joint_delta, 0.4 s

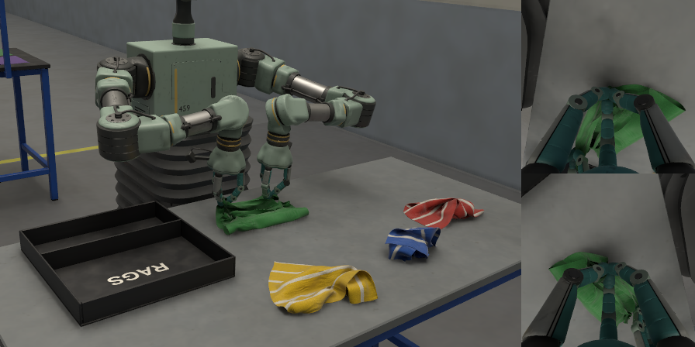R joints 81 27 -84 120 -128 117 114, 365 -78 54, -14 0 -99, -50 87 7, 0, tips 0 -6 146, 4 3 147, -8 6 146. L joints 76 29 -83 125 -133 115 117, 352 82 34, -10 -4 -99, 49 87 -9, 0, tips 0 7 146, 6 0 147, -8 -6 148. Torso joints 344. Base. Camera 1580 -873 655, -75 56 -34, 59 81 4

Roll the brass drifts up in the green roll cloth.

R500500500500500500500533t500525483i470482470m529482475 L521497509495518515492536t500475483i466516470m533521471 B500500500
